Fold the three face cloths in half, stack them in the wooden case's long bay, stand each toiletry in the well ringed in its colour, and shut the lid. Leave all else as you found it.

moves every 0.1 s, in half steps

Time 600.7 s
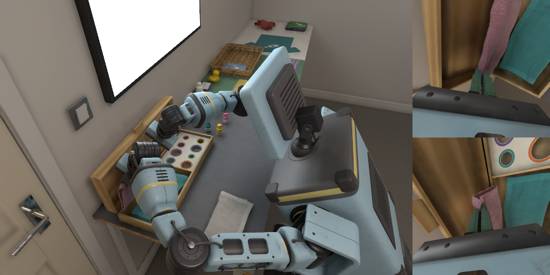C540 R441685450450584519579554470004e534647479 L424686406450584519579553470004e485657328

R494522501 L494522501501500504500
R496522500500500502500 L496522501
R500520500 L500520500
R504518500 L502518498
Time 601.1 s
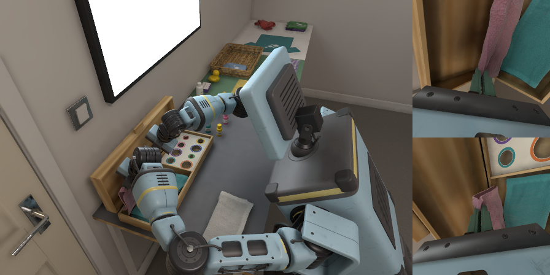C540 R440690451449584519579554470004e534649479 L424691406449584519578555470004e484660327

R504516499 L504516499500500500500
R506514497 L506514497
R510514497 L511512495
R515512494500500498500 L515512494498500498500
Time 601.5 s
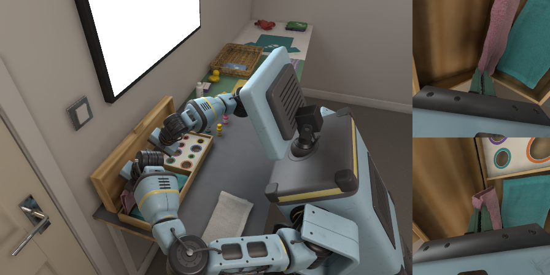C540 R441693450449584519579554470004e534650481 L425693405449584519578555470004e484661326

R519512494 L519514494
R521512493498500498500 L521514493498500498500
R523512493 L521514491500500498500
R525514491500500498500 L523512491500500498500
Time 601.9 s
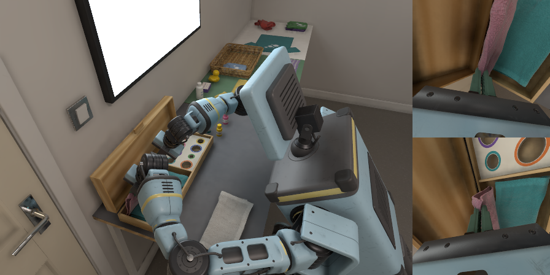C540 R447696448451585518580552470004e535650484 L430697403451585519579553470004e485662323

R525514491500500498500 L525514491
R526516489e505492509 L526516489498500498500e506498483
R528518489498500498500 L526518489
R528520489499500496500 L526518489498500498500
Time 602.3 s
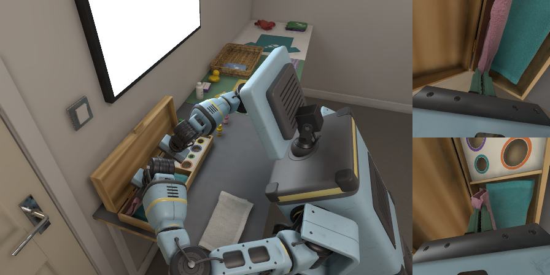C540 R452700446452586517580551470004e536649487 L436700401452586518580551469004e486663319

R527524491 L528524489499500496500
R527524491499500496500 L528524489
R528524489 L528524489499500496500
R528524489 L525524491
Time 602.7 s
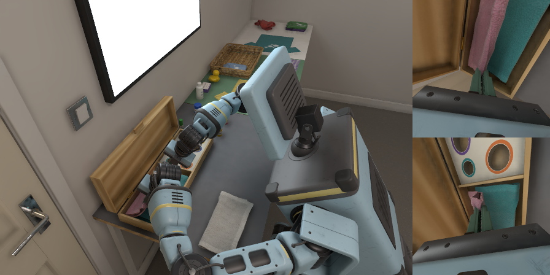C540 R458705443454587517582549469004e537650489 L442705399455587517582549469004e487665316

R525526491500502496500 L525526491498500498500
R523526491499502496500 L525528491498500498500
R523528491499500496500 L523528491499500496500
R523528493 L521528491499500496500
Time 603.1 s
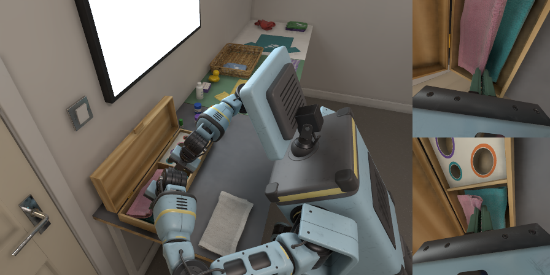C540 R463711442456589516583547469004e537651491 L447711397456588516583547468004e487667313

R521526493499500496500 L519526492499500496500
R519526492 L517526492
R515524494499500496500 L515524494499500496500
R511520495 L513520496
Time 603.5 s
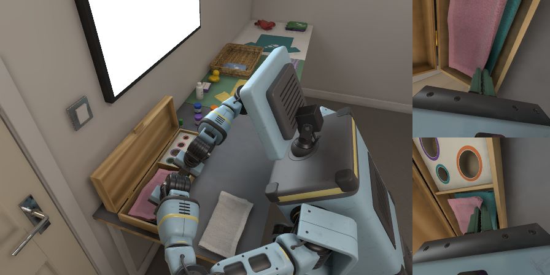C540 R467716440459590515584544468004e537654491 L451716396459590516584544468004e488670311

R506512499 L508514499
R504506500
R502502500 L500502500
hold
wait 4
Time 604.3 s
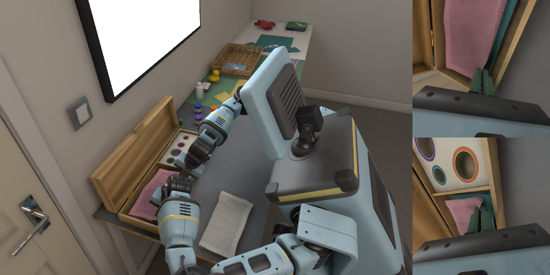C540 R468717440459590515584544468004e537654492 L452718395459590516584544468004e488671311

R496496501500500500516 L496498500500500500516
R494494501 L494494501
R498488500 L498488502e500486502
R504482499 L504482499
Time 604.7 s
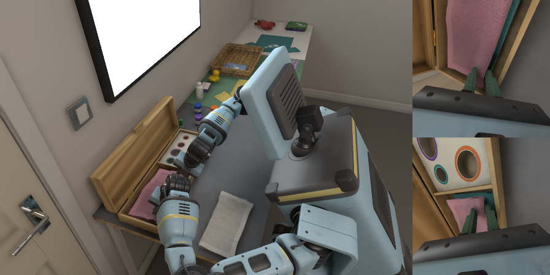C540 R467716440459590515584544468020e537654492 L451717396459590516584544468020e488670311

R510474497500500498500 L510472497498500498500
R515468496499500494506 L515468494499500496506
R517460494497500492500 L519460494497500492500
R521456493495500489506 L521456493496500487506
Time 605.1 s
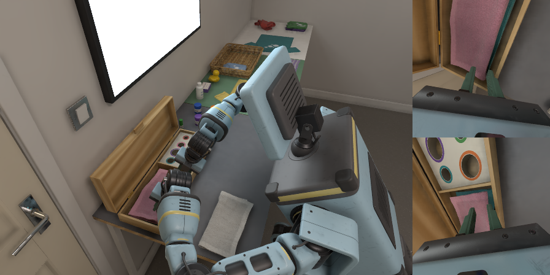C540 R470709439462591515585541468026e538650492 L454710394462591514585541467026e488666311

R523454491494500483500 L523454493494500483500
R523456491492500481500 L523456491492500481500
R515472494494500487500 L517472494496500487500
hold
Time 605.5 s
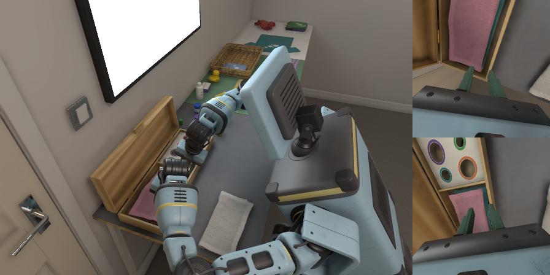C540 R474701437472596510589530466032e539647492 L458701393472595511589530466032e488662313

R500500500
hold
hold
hold
R515502490499500494500 L515500490497500494500
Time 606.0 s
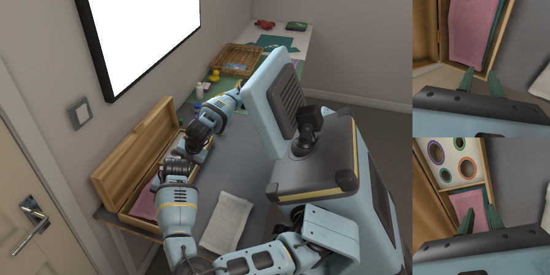C540 R475701437473596510589529466032e539647492 L459701393473596510589529466032e488662313

R533502480498500488500 L533502480496500487500
R552504470494500483500e500494496 L552504470494500483500e508494481
R563506464493500479500 L563506464493500479500
R565506464493500479500 L565506462491500479500
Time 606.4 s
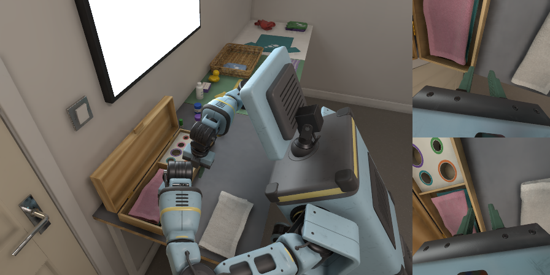C540 R486702431486599505592515465032e539647491 L470702386486599505592515465032e490661309

R561508463493500479500 L563510464491500479500
R557512467492500481500 L556514469492500481500
R554518470492500481500 L552516472494500481500
R550524474494500483500 L550524474494500483500e508506481
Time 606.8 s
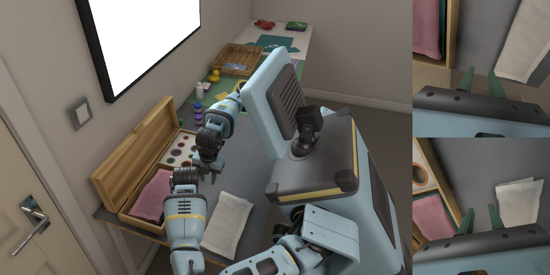C540 R498705424500600500593500464032e538649490 L482705379500600500594500465032e491663304

R545530477494500485500 L547530476494500485500
R541536479494498485500 L541536477496500487500
R539540481496500487500 L537540480496500487500
R530536486497500492500 L528536485495500489500
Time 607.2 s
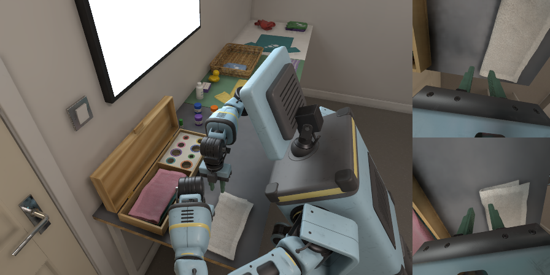C540 R507713419510599496593490465032e536654490 L491713374509599496593490465032e493666300

R519526490499500494500 L519526490
R508514497 L510514497
R502504498 L504506499500500498500
hold
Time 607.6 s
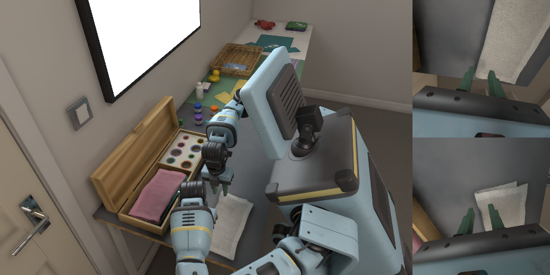C540 R509715418512599496593488465032e535657490 L493716373511599495593488465032e493668300

hold
R500510500 L498510502
R500522500 L498522502
R500530500 L498528502
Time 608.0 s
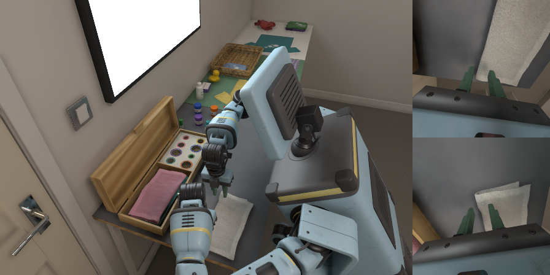C540 R509717418511599496593488465032e535658490 L493718374512599496593488465032e493669300

R500530500 L498528500
R500524500e500506502 L498524500
R500516500 L498516500
R500512500 L500512500
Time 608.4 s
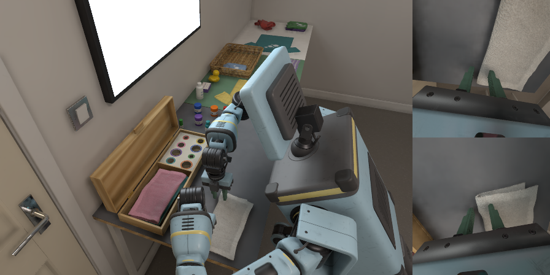C540 R509723418512599496593488465032e535660490 L493723374512599496593488465032e493671299

R500510500 L500510500
hold
R500502500 L500502500
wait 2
R502502498498500500495 L502502498500500500495
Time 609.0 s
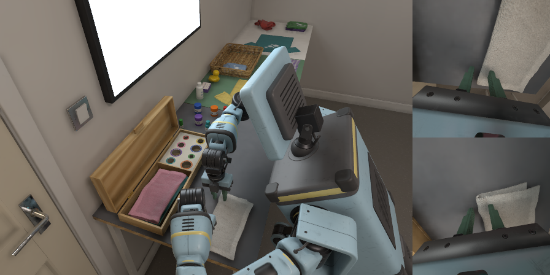C540 R509724418512599496593488465032e535660490 L493724374512599496593488465032e493672299

R504502499498500500491 L504502499500500500491
L504500499
R500502500502500500495 L502500498500500500496
R502502500 L504502499
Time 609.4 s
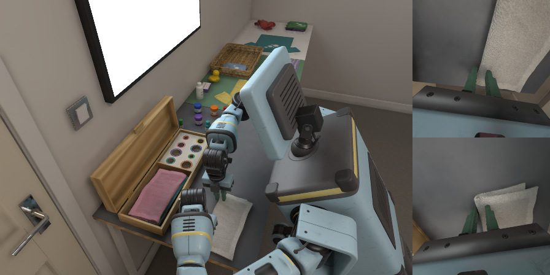C540 R510724418512599496593488465018e535661490 L494724373512599496593488465019e494672299

R502502500500500500496 L504502499500500500495
R502502498 L506502499
R502502500500500500495 L504502499500500500496
L506502497
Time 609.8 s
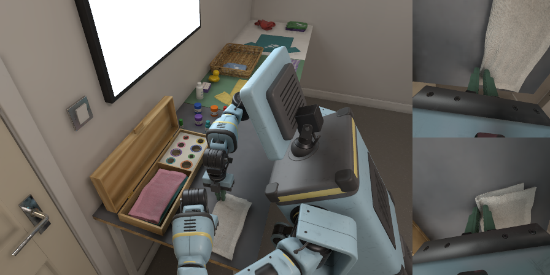C540 R510724418512599495593487465010e535661490 L495724373512599496593488465010e494672299

R502502500500500500495 L506502497500500500495
R504502499500500500495 L504502497500500500495
L504502499
hold
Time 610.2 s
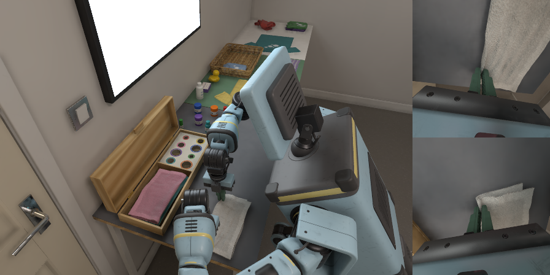C540 R510723418511599495593488465005e535660490 L495724373511599496593488465006e494672298

hold
R502504500502500500490 L500502500500500500490
Le500494500
R500504500500500500500
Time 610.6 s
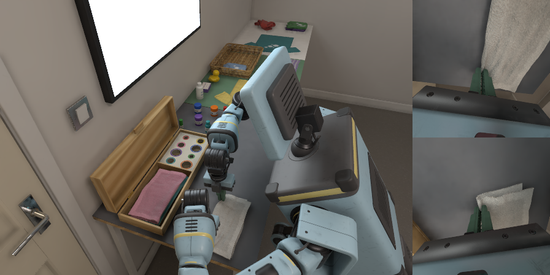C540 R511723418511599496593488465004e535660490 L495724373511599496593488465004e494671298

hold
hold
R502498500 L502494498
R502490500 L504486499
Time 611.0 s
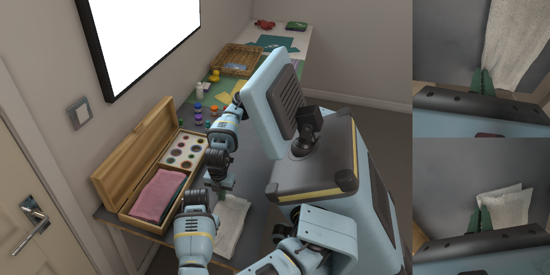C540 R511723417511599495593488465004e535660491 L496723373511599496593488465004e494671298

R504476499502500502500 L504476499500500502500
R504466499 L504466499501502504500
R504460499501500504500 L504460499501502504500
R504458499501500504500 L504458499501500504500
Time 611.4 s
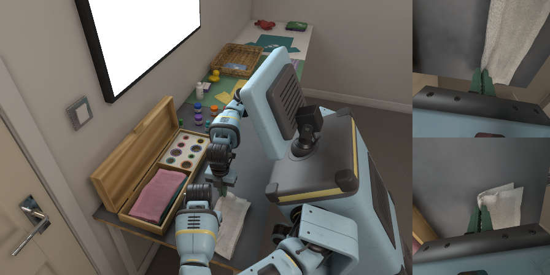C540 R512715417509600496593491465004e536656490 L497716372509600497593491465004e495668298

R504454499501500504500 L502454498501500504500
R506450499501500504500 L502450498501500504500
R506446501503500504500 L504448500501500504500e502472500
R504446502503500504500 L504446502501500506500e504470502
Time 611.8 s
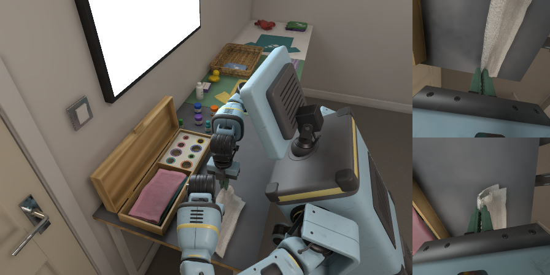C540 R513704417505600498593494464004e537650490 L497705372505600498593494465004e495664297

R504446500503498506500 L502444502503500506500e504472502
R502448502503498508500 L502446502503500506500e504474502
R498448504503500508500 L498448504503500508500
R493452507503500508500 L491452507503500510500
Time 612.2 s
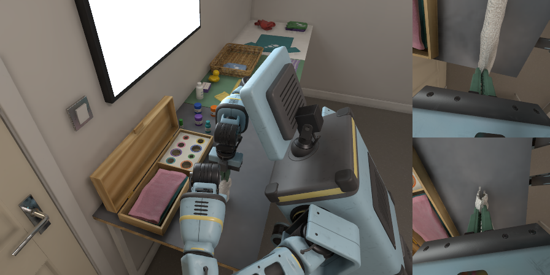C540 R513693418500600500594500465004e540643490 L497693373499600500594501465004e496658298

R478456515505500511500e514468500 L478456513503502510500
R461458521504500513500e512474500 L463458522505502511500
R448460528504500513500e510480499 L446460528504500513500
R442464531506500513500e508484499 L440464531504500515500
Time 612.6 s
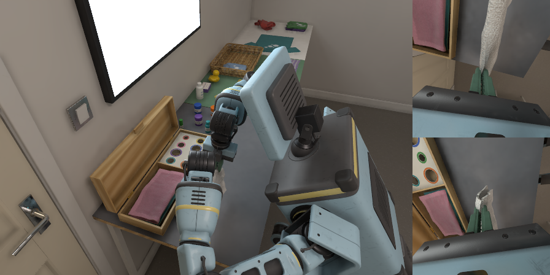C540 R504684423491600503593509465004e542637490 L488684378491600503593509465004e494654302

R446470530504500513500e506486499 L446470530504500513500
R459480521503500510500 L459478521505500511500
R478490511 L476490511
hold
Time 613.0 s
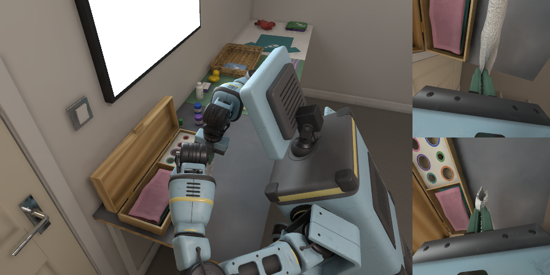C540 R497680426486599505592515465004e543636490 L480681382486599505592515465004e493652306

R500500500502500502500
R500500500
hold
hold
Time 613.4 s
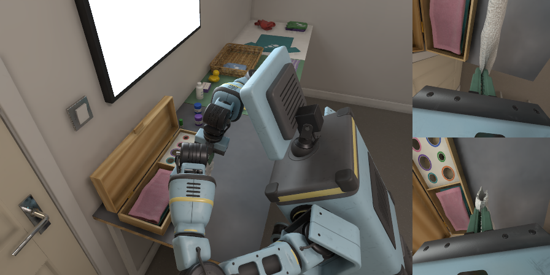C540 R497680426485599505592516465004e543635490 L481681382486599505592515465004e493652306

hold
hold
hold
hold
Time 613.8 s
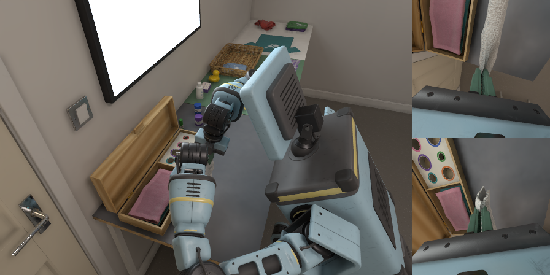C540 R497680426485599505592516465004e543635490 L481681382486599505592515465004e493652306

hold
hold
hold
R485498506501500504500 L485496506501500504500
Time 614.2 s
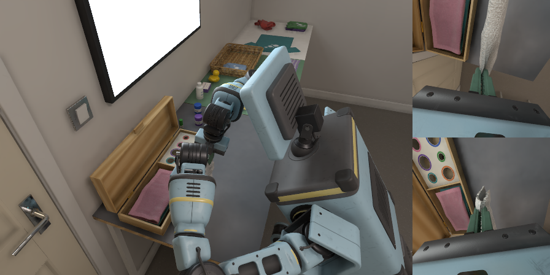C540 R496680427485599505592516465004e543635490 L480681382485599506592516465004e493652306

R470494514503500506500 L470494516503500508500
R453492524505500511500 L453494524504500513500
R440492531506500515500 L440492529504500515500
R434492532506500517500 L435492532506500517500
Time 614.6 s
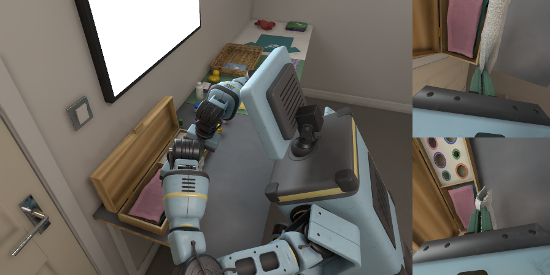C540 R485678432477597509591525466004e543636489 L469679387477597508591525465004e491652310

R434494532506500517500 L435494532506500517500e493494521
R436496530506500517500 L434496530506500517500
R436496528506500515500 L434496528506500515500
R434498528506500515500 L434498528506500515500
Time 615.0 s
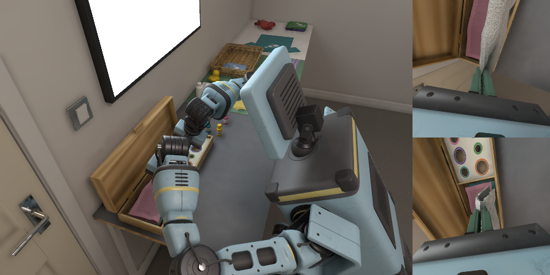C540 R473677438468594512588535467004e542637488 L457678393468594512588534466004e489652315

R432500530504500515500 L434500528506500515500
R434502530504500515500 L434500528504500515500
R436502528504500515500 L436502528504500515500
R441502523504500513500 L440502525504500513500e493502525
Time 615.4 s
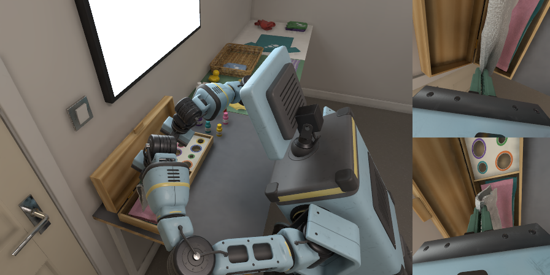C540 R457678445458589516583545468004e539640486 L441679400458589516583545468004e487653321

R447502522505500511500 L447502522505500511500e496500520
R451504518505500509500 L453502518503500508500e496502520
R456506517503500508500 L456506517503500508500e496502518
R460510515501500506500 L460510515503500506500e496504516
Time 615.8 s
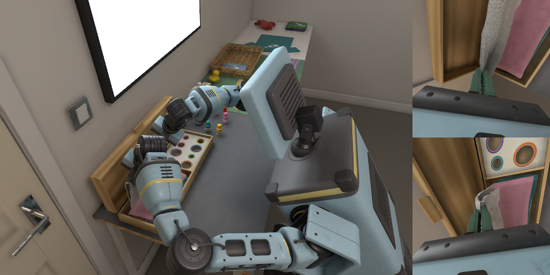C540 R448679448453587518581550469004e537643482 L432679404453587518581550469004e486653326

R464512514501500506500 L464512514503498506500e494510517
R470514510 L472514511
R479512507501500504500 L479514507501500504500
R485516504501500504500 L485516504
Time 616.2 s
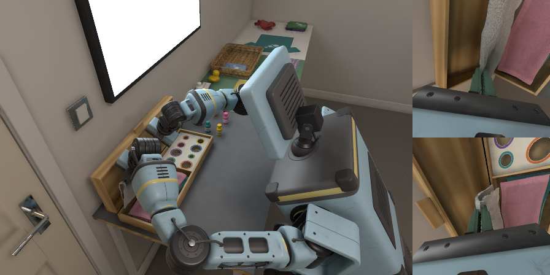C540 R441682451451585519579553470004e535645479 L425683406450585519579553470004e485655329

R490518503501500504500 L492518503501500504500
R494520503 L494518503
R498520502502500502500 L496520501
R500518502 L498520500
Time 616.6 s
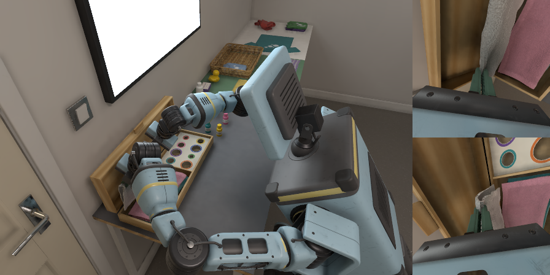C540 R440686451449584519578554470004e534647480 L424687407449584519579554470004e484658329

R500518500 L500520500500500502500
R502518498 L502518498
R504518499 L504516497
R508516497 L508514497
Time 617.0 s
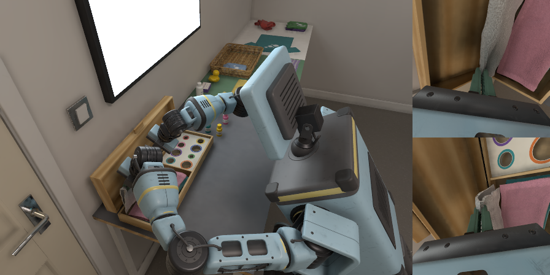C540 R441690451449584519578554470004e534649481 L425691406449584519578555470004e484660328

R513514496500500498500 L511514495500500498500
R515512494498500498500 L515514494
R519512494498500498500 L519512492498500498500
R521512493 L521512493498500498500
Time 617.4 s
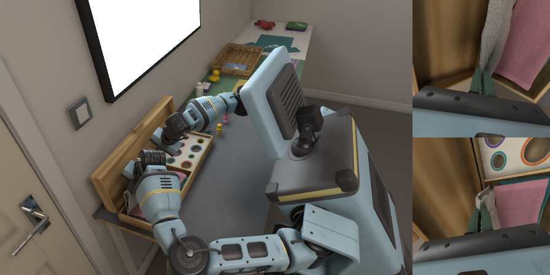C540 R444693450450585519579553470004e535649483 L428693405450585518579553470004e485661325

R523512491500500498500 L523514491
R525514491 L524514489498500498500
R527514491498500498500 L526514489e504498482
R527516491498500498500e506494513 L527516491498500498500
